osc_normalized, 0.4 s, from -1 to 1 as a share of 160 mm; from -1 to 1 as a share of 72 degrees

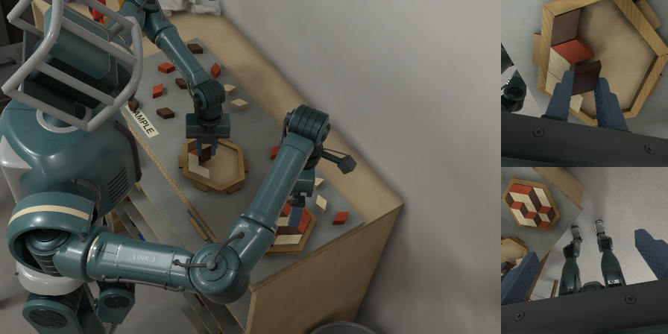R 476 -69 396, 0 0 -100, 0 -100 0, 110. L 292 305 75, 0 1 -100, 99 11 0, 26. Base. Camera 319 -927 1527, 5 63 -77, 100 3 8

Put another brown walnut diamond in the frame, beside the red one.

[0.000, 0.000, 0.000, 0.000, 0.000, 0.000, -1.00, 0.000, 0.005, -0.023, 0.000, 0.000, 0.000, 0.62, 0.000, 0.000, 0.000]
